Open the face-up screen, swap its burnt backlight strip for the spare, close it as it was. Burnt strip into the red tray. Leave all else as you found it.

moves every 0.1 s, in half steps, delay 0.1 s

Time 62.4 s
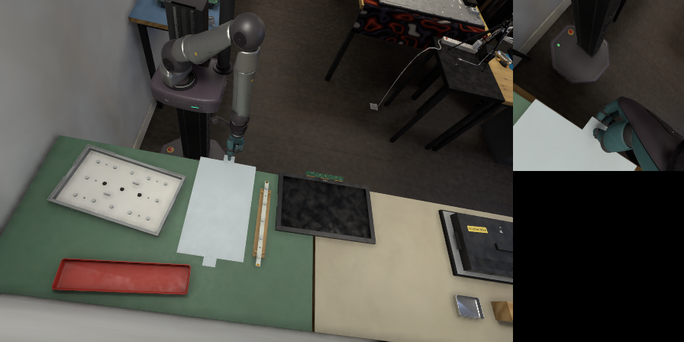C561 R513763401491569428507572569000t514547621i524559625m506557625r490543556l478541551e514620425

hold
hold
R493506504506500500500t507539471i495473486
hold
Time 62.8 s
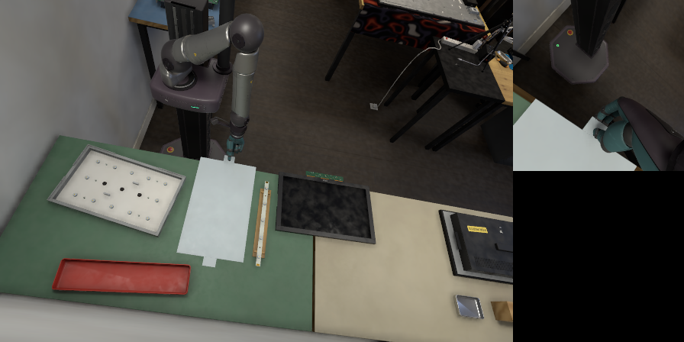C561 R513763401492570429508571570000t514547621i524559625m506557625r490543556l478541551e513619423

hold
hold
R491506505502500499500t505531480i497479490m499480488
Rt501512495i499492498m500493497
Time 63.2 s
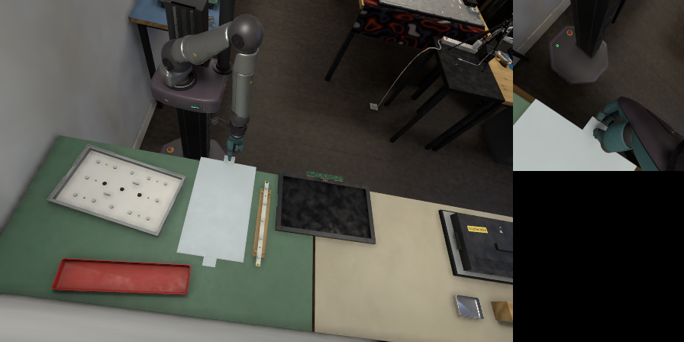C561 R513763401492570429508571570000t514547621i523559625m506557625r490543556l478541551e513619422

Rt500499500i500501500m500501500
Rt499497500i499503500m499503500
Rt500495500i499503499m499504499
Rt500486502i499506500m500506499r500498504l500500503
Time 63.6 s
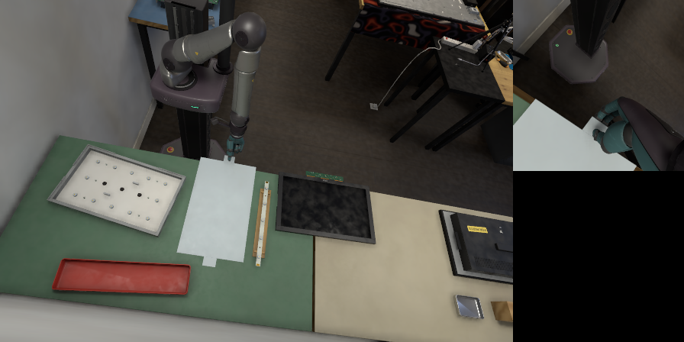C561 R513764401492570429508571570001t514545622i524563625m506560626r490543556l478541551e515620426

Rt501483503i499506500m500506499r500499504l500499503
Rt501487502i500506500m501505499r500498507l501498506
R498500507t501495501m501502500r500500504l500499504
R500498525i501498500m501499500r500500504l500500503
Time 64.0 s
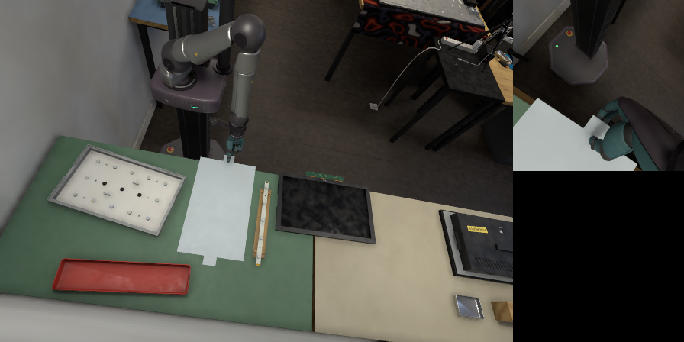C561 R512764402492571430508570571023t515530624i523569625m506567625r490542560l478540554e515620424

R505494545i500494501m500498501r500500502l500500502
R504478549504500499500r500500502e482476508
R501458540508500499500e431458452
R498442526512500498500m500499500r500500501l501500501e393448416
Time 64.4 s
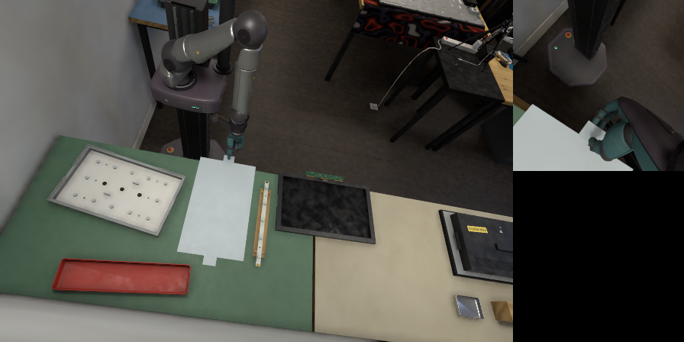C561 R513763406492571430508570571022t515529624i523566626m506566625r490541564l478540558e516619429

R497432516513500500500r500499501e379446417
R498416518516500499500e362442429
R500398519518500498500r500499501l500499501e340440440
R500396519520500497500e346446457
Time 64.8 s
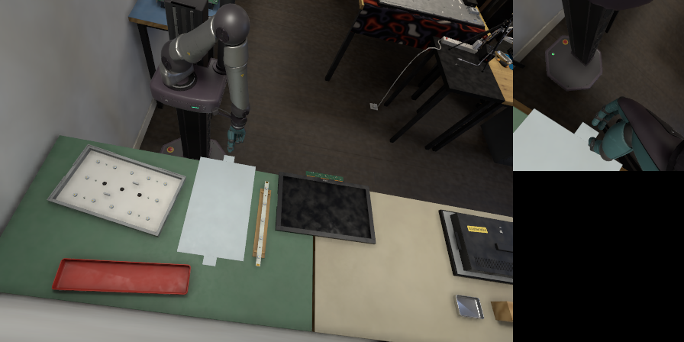C561 R513754410493575435509566575021t515529624i523565626m506565625r490541565l479540559e499611418

R499410515518498498500
R499438511
R500464506
hold
